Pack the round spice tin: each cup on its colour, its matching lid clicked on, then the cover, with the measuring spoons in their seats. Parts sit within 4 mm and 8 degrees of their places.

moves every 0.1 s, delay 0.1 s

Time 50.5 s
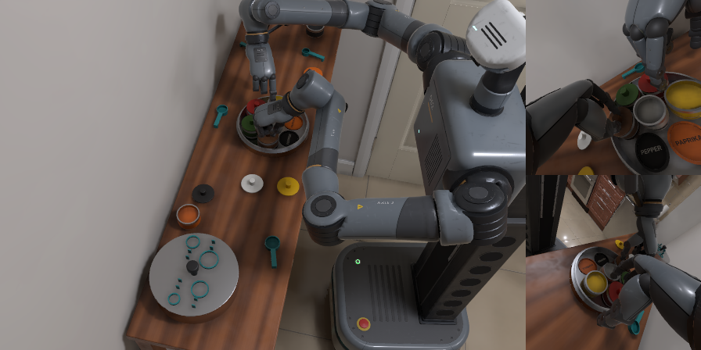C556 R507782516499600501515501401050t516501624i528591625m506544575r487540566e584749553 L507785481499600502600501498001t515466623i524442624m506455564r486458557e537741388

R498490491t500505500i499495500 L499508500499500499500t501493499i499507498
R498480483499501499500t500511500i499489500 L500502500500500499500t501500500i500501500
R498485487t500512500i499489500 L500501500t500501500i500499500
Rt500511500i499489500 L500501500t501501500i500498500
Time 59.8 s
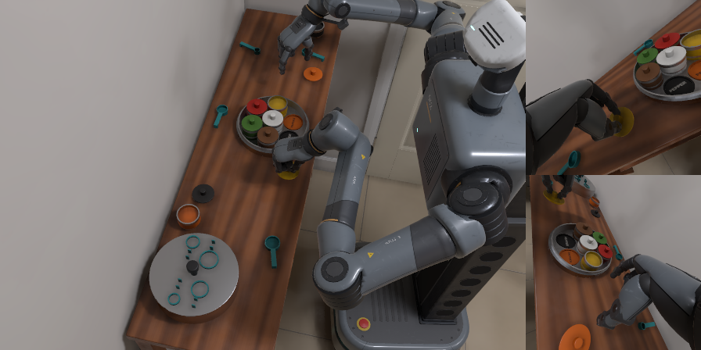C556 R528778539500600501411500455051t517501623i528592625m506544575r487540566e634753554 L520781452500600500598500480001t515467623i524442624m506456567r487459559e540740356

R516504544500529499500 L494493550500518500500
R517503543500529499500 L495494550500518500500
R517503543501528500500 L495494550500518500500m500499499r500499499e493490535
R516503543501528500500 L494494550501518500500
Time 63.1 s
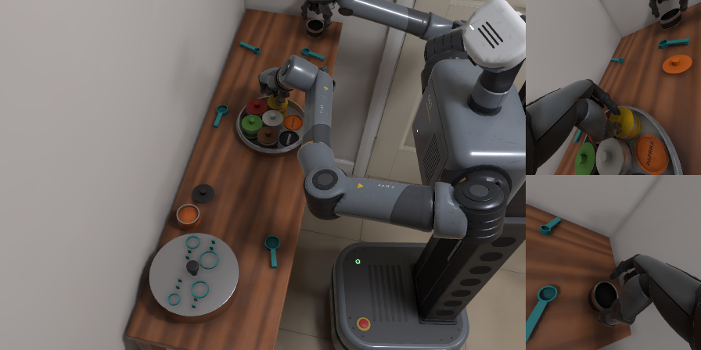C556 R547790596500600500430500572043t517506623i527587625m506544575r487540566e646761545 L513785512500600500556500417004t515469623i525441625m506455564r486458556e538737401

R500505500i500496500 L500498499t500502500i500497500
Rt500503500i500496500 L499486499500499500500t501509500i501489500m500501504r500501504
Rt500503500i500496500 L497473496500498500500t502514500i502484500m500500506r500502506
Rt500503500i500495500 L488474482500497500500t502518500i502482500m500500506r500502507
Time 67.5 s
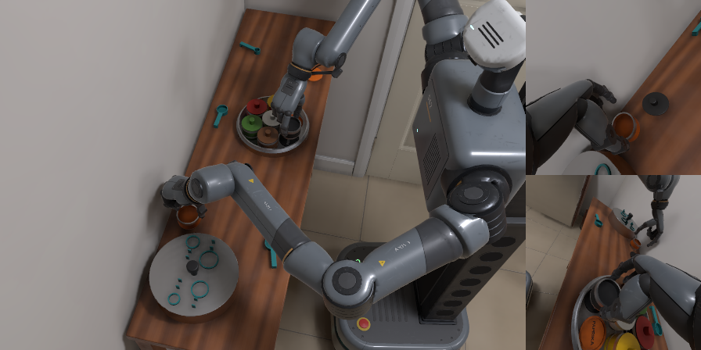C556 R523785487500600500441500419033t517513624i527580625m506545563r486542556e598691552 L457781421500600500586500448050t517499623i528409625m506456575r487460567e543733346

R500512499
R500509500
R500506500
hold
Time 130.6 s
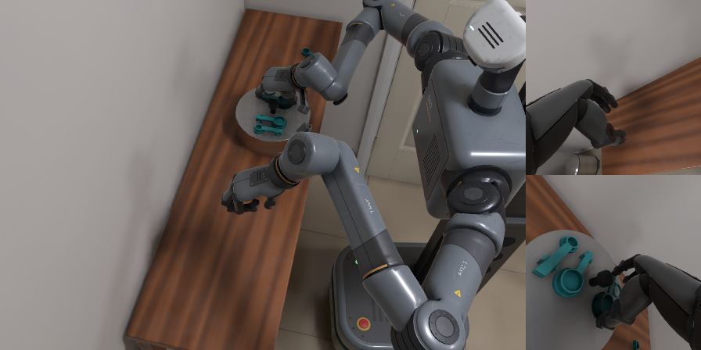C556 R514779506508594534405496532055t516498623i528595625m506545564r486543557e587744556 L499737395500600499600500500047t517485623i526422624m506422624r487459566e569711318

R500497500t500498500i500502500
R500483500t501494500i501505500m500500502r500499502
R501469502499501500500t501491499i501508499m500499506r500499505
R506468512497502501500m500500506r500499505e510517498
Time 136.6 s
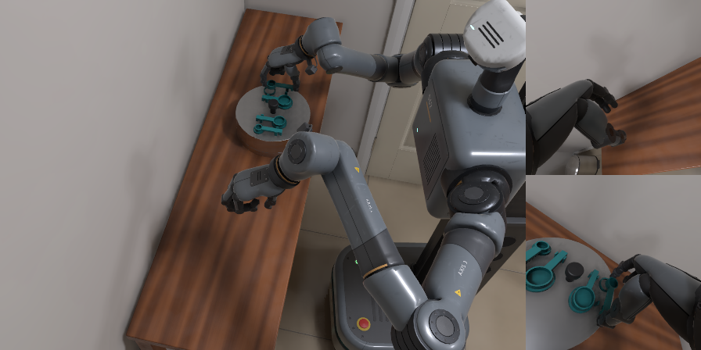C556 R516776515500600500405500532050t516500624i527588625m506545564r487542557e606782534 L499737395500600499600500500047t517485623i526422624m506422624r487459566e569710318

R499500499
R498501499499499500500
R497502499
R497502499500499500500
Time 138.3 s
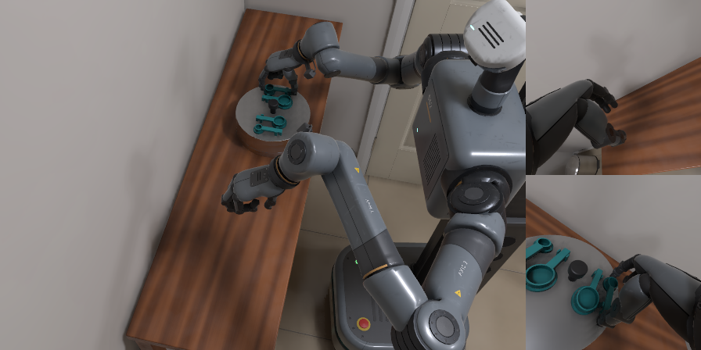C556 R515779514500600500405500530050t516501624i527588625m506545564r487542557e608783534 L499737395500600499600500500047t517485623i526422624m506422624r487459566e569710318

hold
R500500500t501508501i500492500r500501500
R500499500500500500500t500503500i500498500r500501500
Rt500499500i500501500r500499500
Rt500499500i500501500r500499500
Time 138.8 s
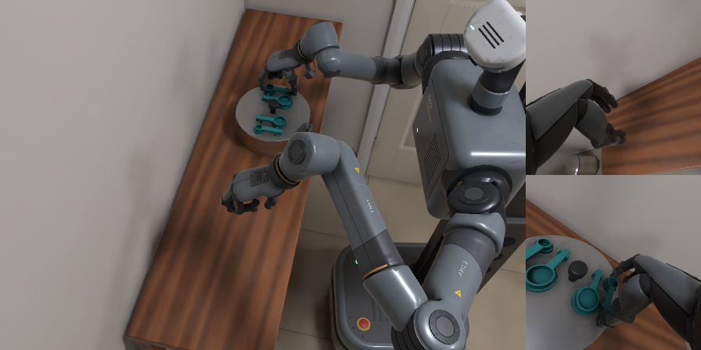C556 R515779514500600500405500530050t516500624i527589625m506545564r486543557e608783534 L499737395500600499600500500047t517485623i526422624m506422624r487459566e569710318

Rt500498500i500502500
R500497500t500498500i500502500
R500483500t501494500i501507500m500500502r500500502
R500468502t501493499i501510500m500499505r500499505
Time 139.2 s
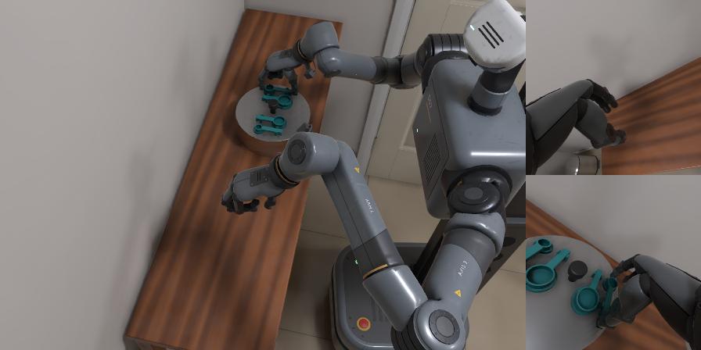C556 R515779514500600500405500530054t516498624i528591625m506545564r487542557e608782534 L499737395500600499600500500047t517485623i526422624m506422624r487459566e569710318

R495460511t501496499m500498507r500499505
R489461522m500499507r500499506
R484471534t500499500m500500506r500499505e477484511
R480481542e491477522
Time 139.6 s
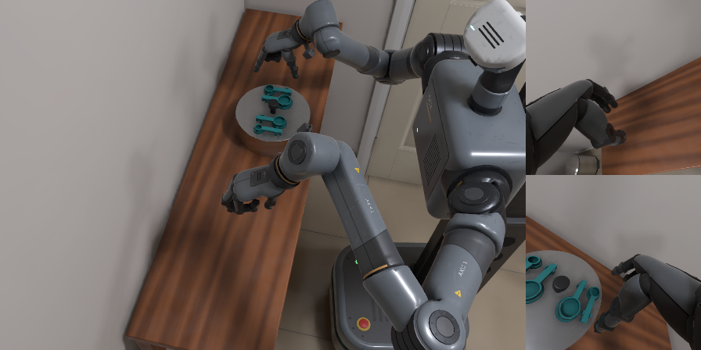C556 R513764519500600500405500530064t517492623i529601625m506543571r487541562e596779536 L499737395500600499600500500047t517485623i526422624m506422624r487459566e569710318

R481487540r500500502e502472528
R486491532m500500501e504477521
R493495518500500501500e503489510
Rr500500501
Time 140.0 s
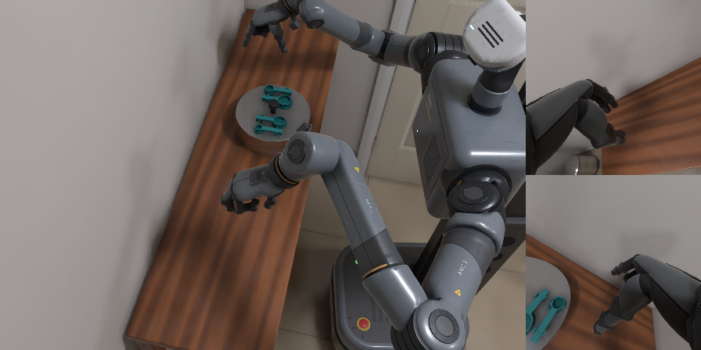C556 R505757536500600500405500530065t517491623i529601625m506544574r487540566e594768545 L499736395500600499600500500047t517485623i526422624m506422624r487459566e569710318

hold
hold
hold
hold
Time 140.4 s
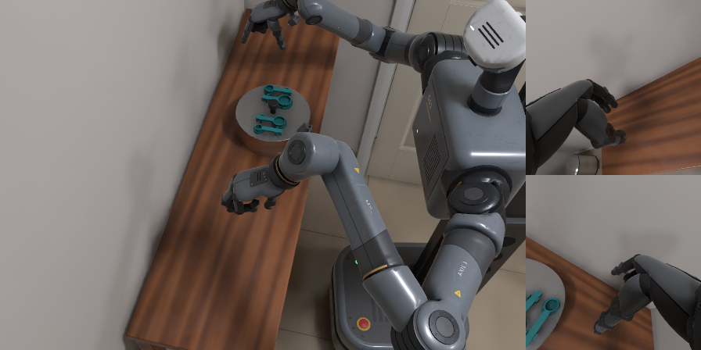C556 R504757537500600500405500530065t517491623i529601625m506544575r487540567e594768546 L499737395500600499600500500047t517485623i526422624m506422624r487459566e569710318

hold
hold
hold
hold
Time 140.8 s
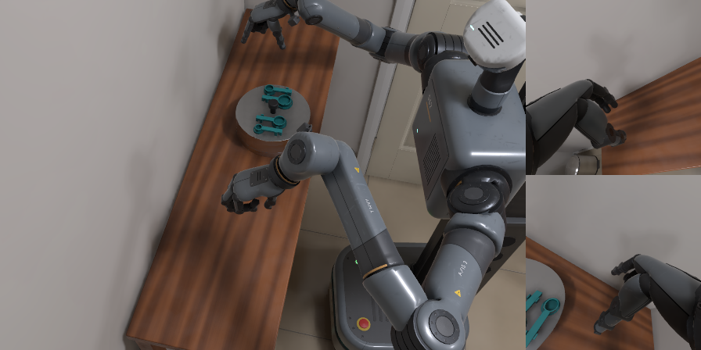C556 R504757537500600500405500530065t517491623i529601625m506544575r487540567e594768546 L499737395500600499600500500047t517485623i526422624m506422624r487459566e569710318

R500500500
hold
hold
hold
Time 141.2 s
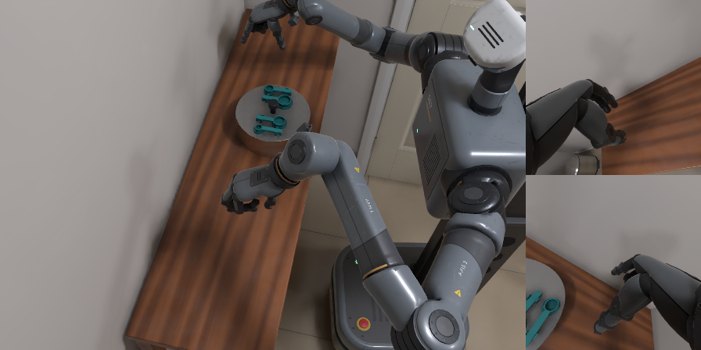C556 R504757537500600500405500530065t517491623i529601625m506544575r487540567e594768546 L499737395500600499600500500047t517485623i526422624m506422624r487459566e569710318

done
